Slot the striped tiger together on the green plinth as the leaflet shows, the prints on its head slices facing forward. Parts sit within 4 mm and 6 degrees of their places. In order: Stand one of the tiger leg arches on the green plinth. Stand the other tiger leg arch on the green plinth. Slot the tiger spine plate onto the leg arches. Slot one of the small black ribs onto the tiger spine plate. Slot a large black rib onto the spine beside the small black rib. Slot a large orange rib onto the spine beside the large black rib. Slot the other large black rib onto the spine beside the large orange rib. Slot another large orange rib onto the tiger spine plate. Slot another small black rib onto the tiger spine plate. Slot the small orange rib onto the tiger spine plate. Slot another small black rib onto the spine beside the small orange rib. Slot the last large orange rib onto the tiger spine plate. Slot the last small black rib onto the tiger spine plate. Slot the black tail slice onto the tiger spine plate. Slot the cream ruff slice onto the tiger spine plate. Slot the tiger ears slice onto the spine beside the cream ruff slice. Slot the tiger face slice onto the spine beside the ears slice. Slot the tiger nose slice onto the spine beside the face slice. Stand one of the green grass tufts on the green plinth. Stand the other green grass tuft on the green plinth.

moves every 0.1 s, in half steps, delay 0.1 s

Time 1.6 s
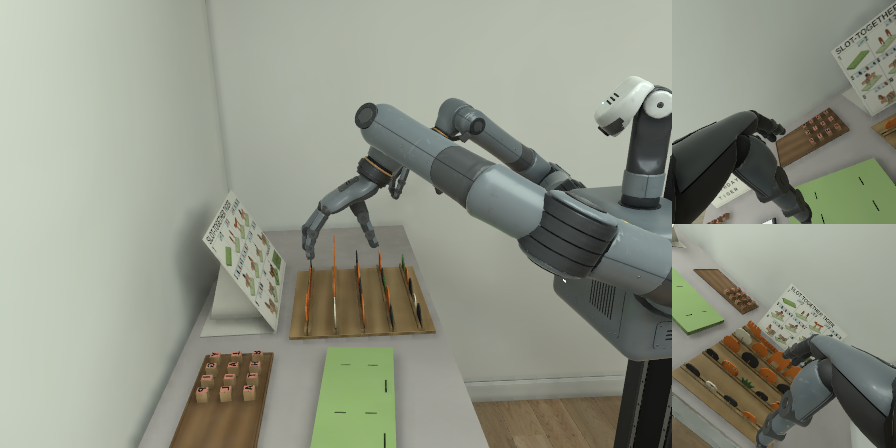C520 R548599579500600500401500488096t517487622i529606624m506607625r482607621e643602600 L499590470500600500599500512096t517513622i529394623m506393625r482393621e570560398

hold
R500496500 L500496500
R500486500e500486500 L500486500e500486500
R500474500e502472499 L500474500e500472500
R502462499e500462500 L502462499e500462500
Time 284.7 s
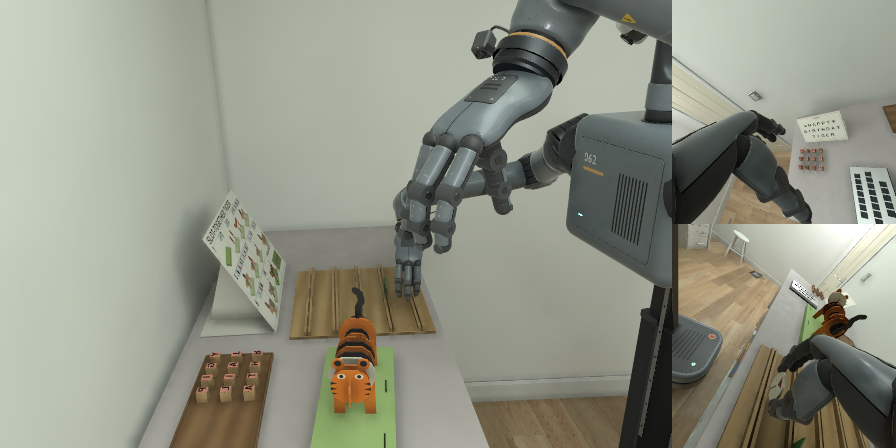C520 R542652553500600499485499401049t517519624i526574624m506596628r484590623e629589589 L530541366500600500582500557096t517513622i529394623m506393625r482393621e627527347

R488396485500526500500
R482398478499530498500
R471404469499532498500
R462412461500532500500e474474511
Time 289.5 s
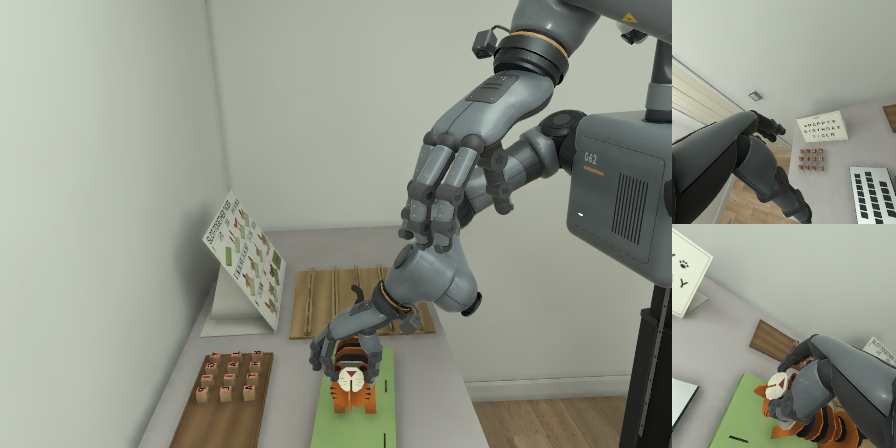C520 R502630427498600505403497524056t517519624i526574624m506610626r482604621e553587506 L530541366500600500582500557096t517513622i529394623m506393625r482393621e627526347

R500520500
R501518502
R501516502m500505498r499508498
R500512500
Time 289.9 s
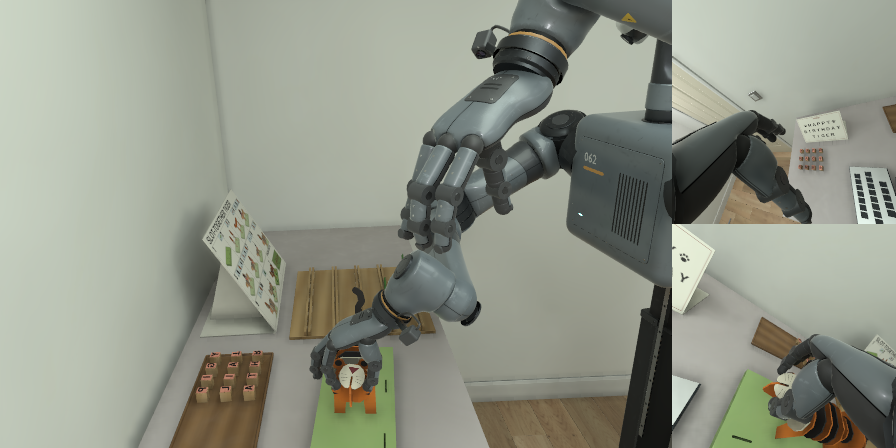C520 R502634427498600505403497524053t517521624i526572624m506610626r482604621e554589506 L530541366500600500582500557096t517513622i529394623m506393625r482393621e627526347

R500506500m500504498r499507498
Rr500504499
hold
hold
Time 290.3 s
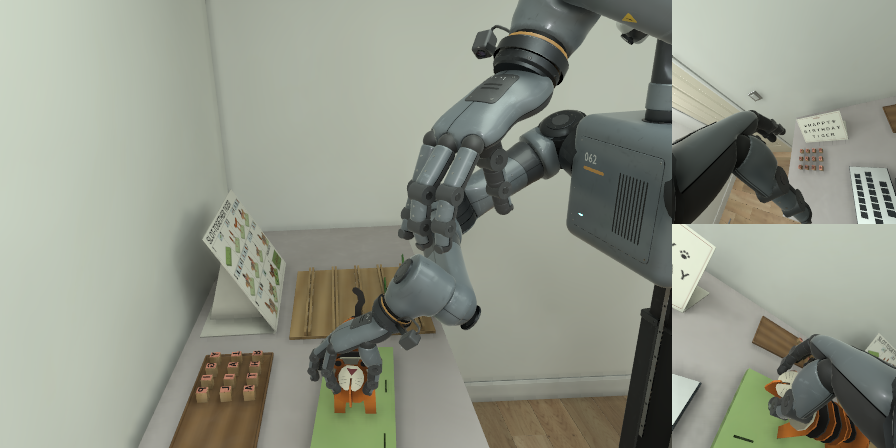C520 R502635427498600505403497524055t517522623i526571624m506615623r481613619e554589506 L530541366500600500582500557096t517513622i529394623m506393625r482393621e627526347

R500500500
hold
hold
R499498502
hold
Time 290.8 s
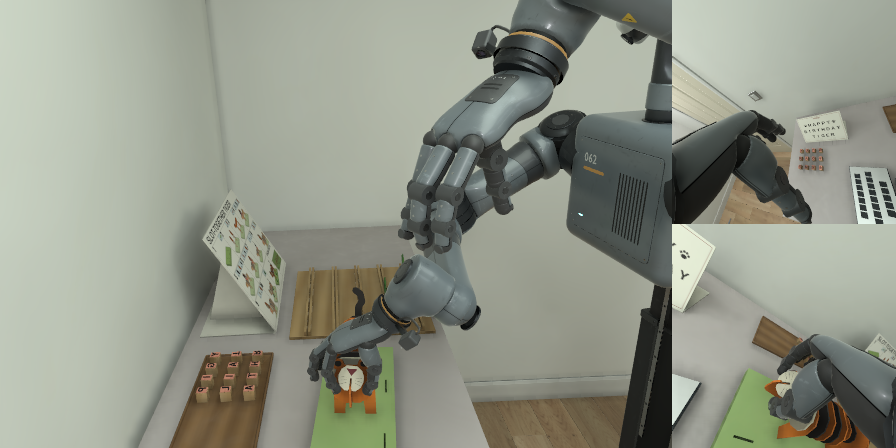C520 R502635427498600505403497524055t517522623i526571624m506615623r481614619e555589506 L530541366500600500582500557096t517513622i529394623m506393625r482393621e627526347

R497496505
hold
R499498502
hold
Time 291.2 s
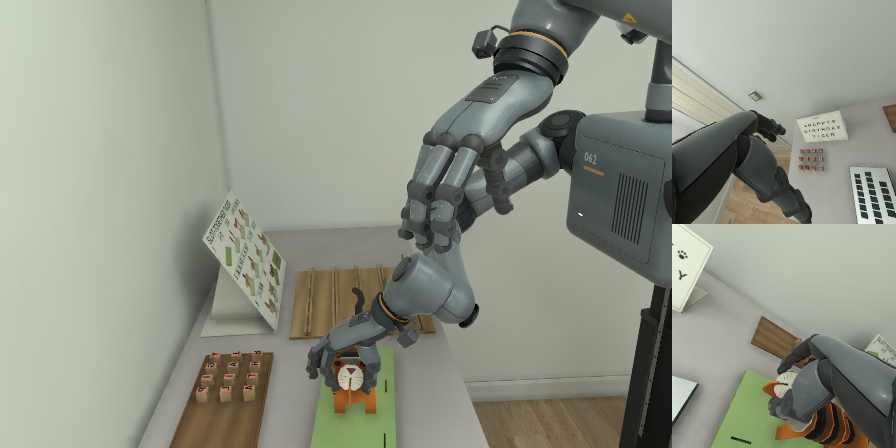C520 R501635427498600505403497524055t517522623i526571624m506615623r481614619e554589507 L530541366500600500582500557096t517513622i529394623m506393625r482393621e627526347

hold
hold
hold
Rt500498500i500502500
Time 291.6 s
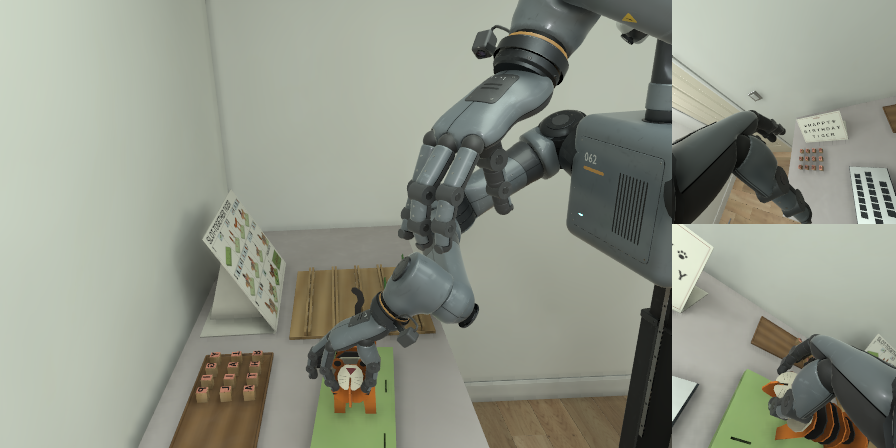C520 R501635427498600505403497524055t517522623i526571624m506615623r481614619e554589507 L530541366500600500582500557096t517513622i529394623m506393625r482393621e627526347

hold
Ri500502500
Rt500498500i500502500
hold
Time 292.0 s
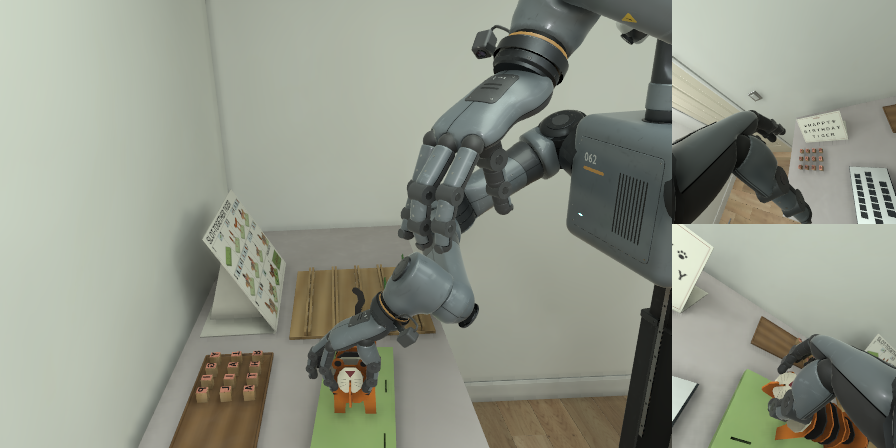C520 R501635427498600505403497524058t517520623i526574624m506615623r481614619e554589507 L530541366500600500582500557096t517513622i529394623m506393625r482393621e627526347

hold
hold
hold
hold
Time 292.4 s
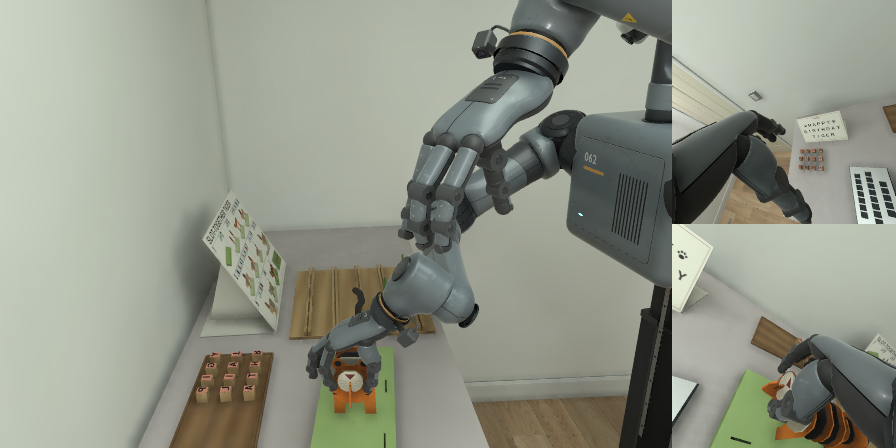C520 R501635427498600505403497524060t517519623i526575624m506615623r481614619e554589507 L530541366500600500582500557096t517513622i529394623m506393625r482393621e627526347

hold
Rt500498500i500502500
hold
Ri500502500
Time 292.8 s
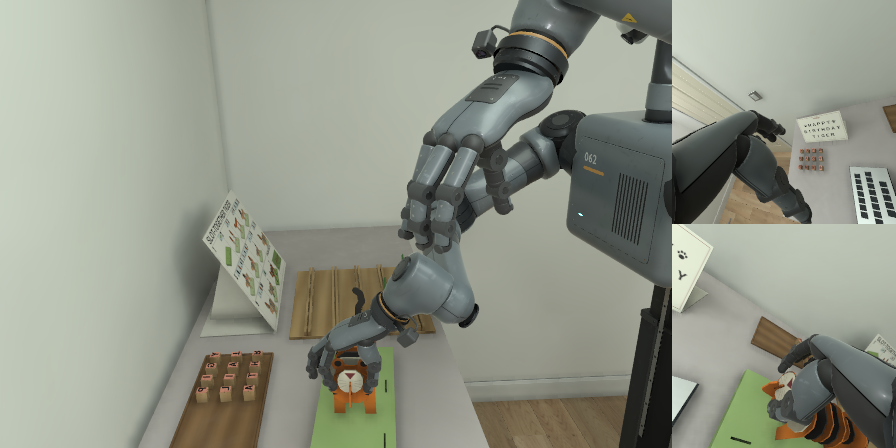C520 R501635427498600505403497524061t517518623i526576624m506615623r481614619e554589507 L530541366500600500582500557096t517513622i529394623m506393625r482393621e627526347

Rt499498500
hold
hold
hold
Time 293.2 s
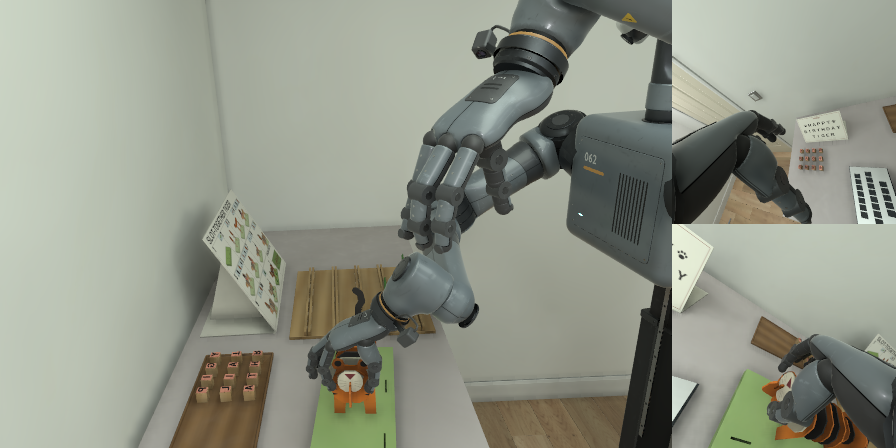C520 R501635427498600505403497524064t516516623i526577624m506615623r481614619e554589507 L530541366500600500582500557096t517513622i529394623m506393625r482393621e627526347

hold
hold
R501496504
R500494508
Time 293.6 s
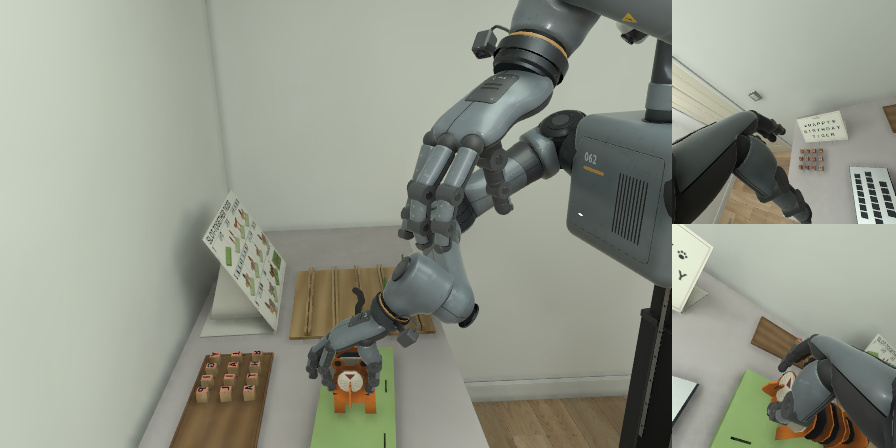C520 R501635427498600505403497524064t516515623i526577624m506615623r481614619e554589507 L530541366500600500582500557096t517513622i529394623m506393625r482393621e627526347

R501494510
R501494510
hold
R499498502
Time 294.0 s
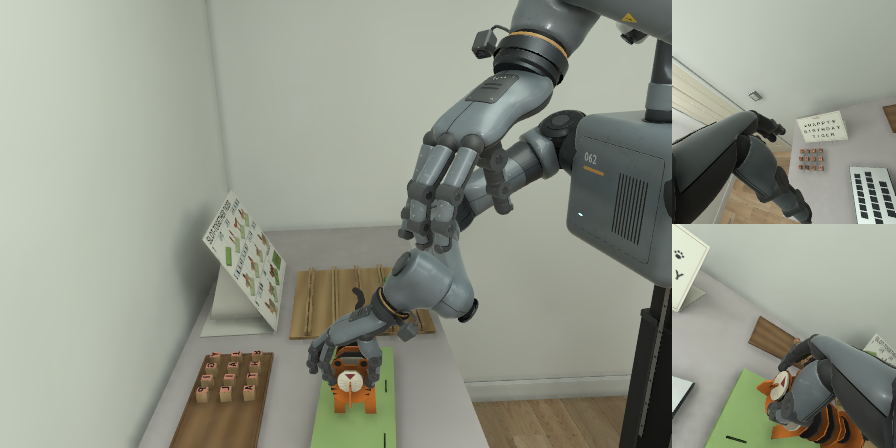C520 R501633429498600505403497524064t516515623i526577624m506615623r481614619e554589509 L530541366500600500582500557096t517513622i529394623m506393625r482393621e627526347

hold
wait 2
Rt501503500i500499500
hold
Rt501503500
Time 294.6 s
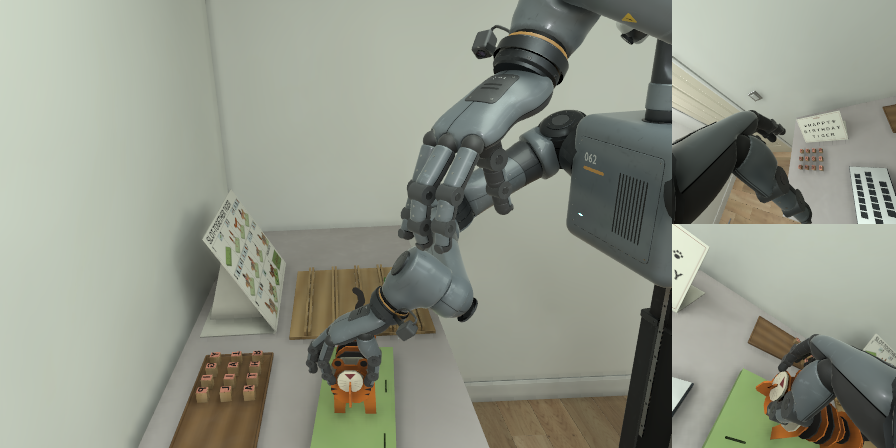C520 R501633429498600505403497524063t517517623i526577624m506615623r481614619e554589509 L530541366500600500582500557096t517513622i529394623m506393625r482393621e627526347

Rt500503500i500499500
Rt500503500
Rt500503500
Rt501503500i500499500
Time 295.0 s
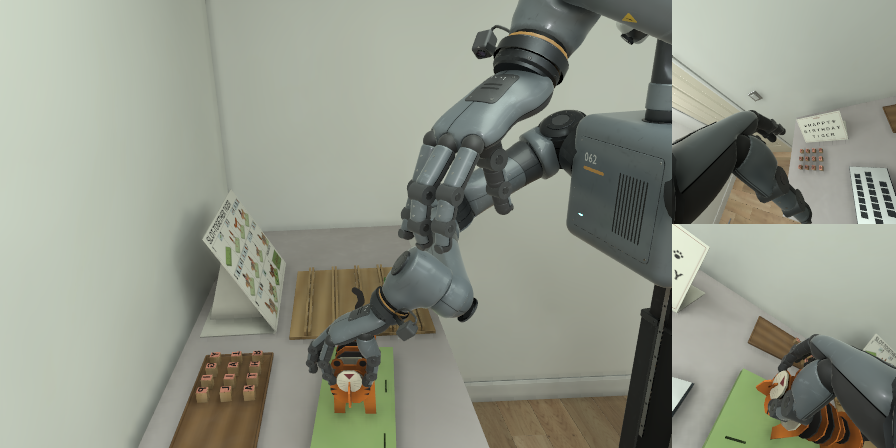C520 R501633429498600505403497524059t517520624i526576624m506615623r481614619e554589509 L530541366500600500582500557096t517513622i529394623m506393625r482393621e627526347

Rt501503500
hold
hold
R500498500t500502500
R500496500
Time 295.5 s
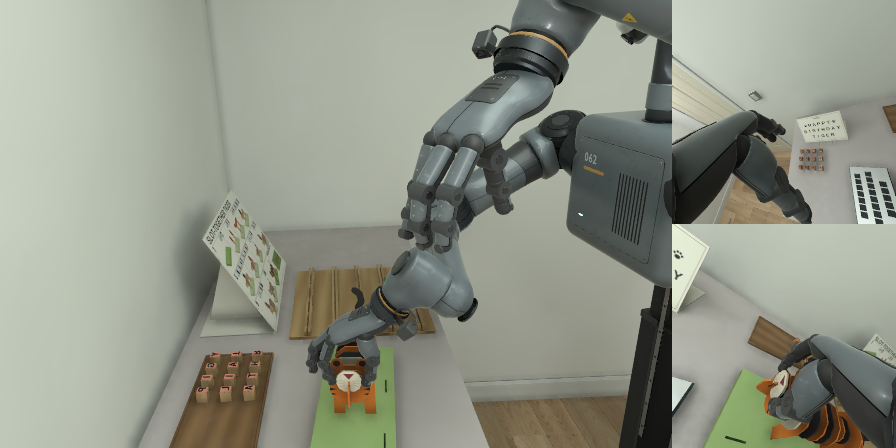C520 R501633429498600505403497524058t517521624i526576624m506615623r481614619e554589509 L530541366500600500582500557096t517513622i529394623m506393625r482393621e627526347

R499496496
R500498494
R500498492
R500500492
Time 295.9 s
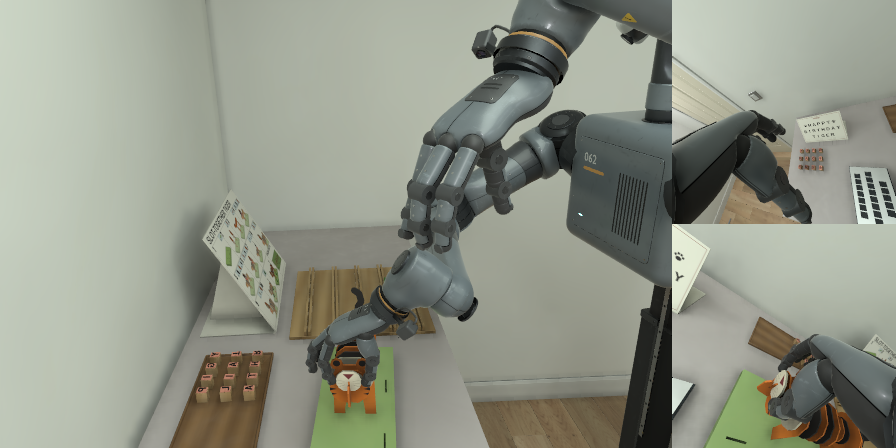C520 R501633429498600505403497524058t517521624i526576624m506615623r481614619e554589508 L530541366500600500582500557096t517513622i529394623m506393625r482393621e627526347

hold
R499504498
hold
hold
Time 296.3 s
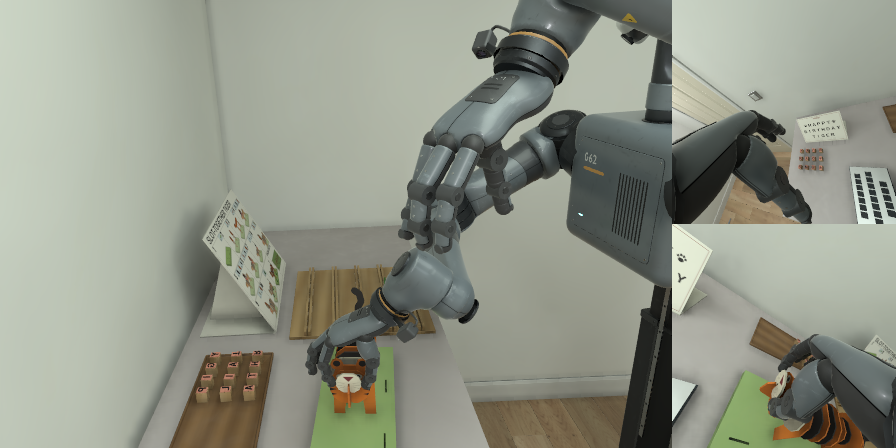C520 R501633427498600505403497524058t517521624i526576624m506615623r481614619e554589507 L530541366500600500582500557096t517513622i529394623m506393625r482393621e627526347

hold
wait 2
R501500504489500499500
R502500506481500499500
R502502506487500499500
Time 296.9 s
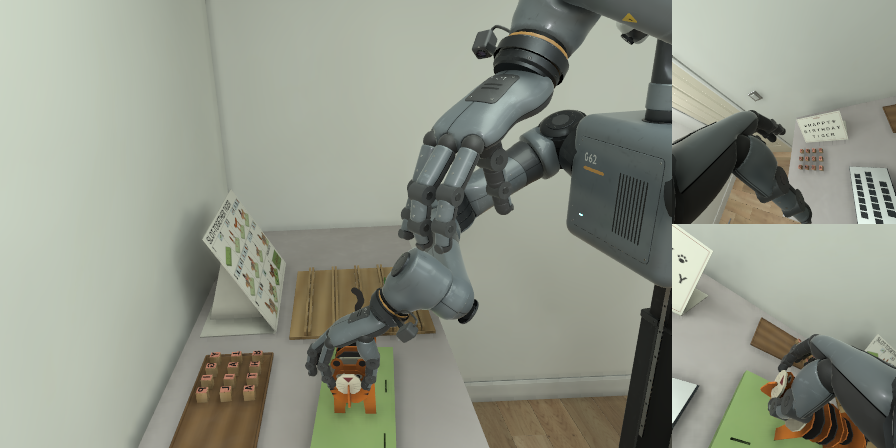C520 R501633427498600502403498524058t517521624i526576624m506615623r481614619e554589508 L530541366500600500582500557096t517513622i529394623m506393625r482393621e627526347

R501504502496500499500
R500506500
R499510498
R500512500
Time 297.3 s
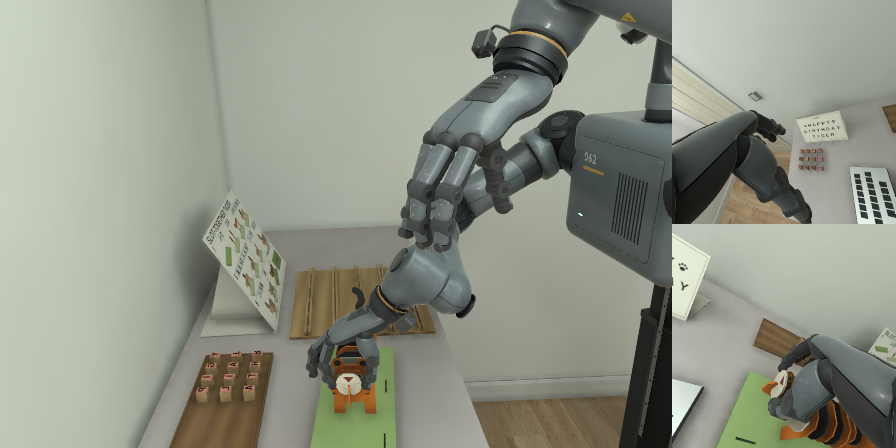C520 R501634428499600496403500524058t517521624i526576624m506615623r481614619e555591511 L530541366500600500582500557096t517513622i529394623m506393625r482393621e627526347

R501512502
R501514502
R500514500
R500508500
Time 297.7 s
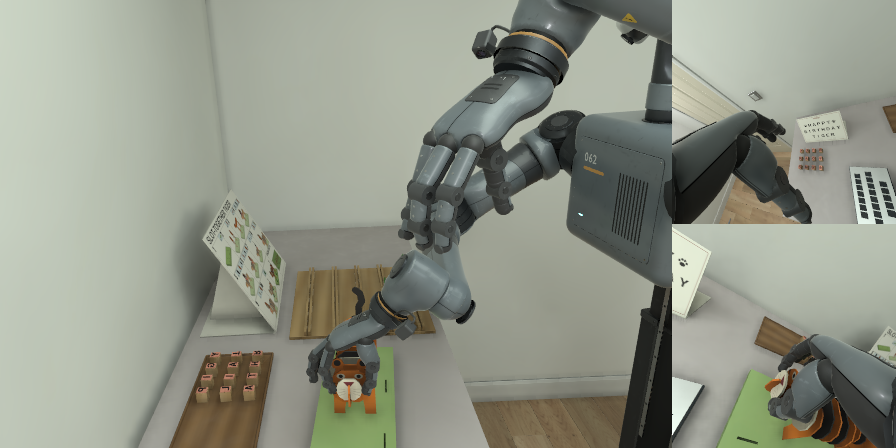C520 R501637428499600496403500524058t517521624i526576624m506615623r481614619e555592511 L530541366500600500582500557096t517513622i529394623m506393625r482393621e627526347

R502504499e497496503
hold
hold
hold
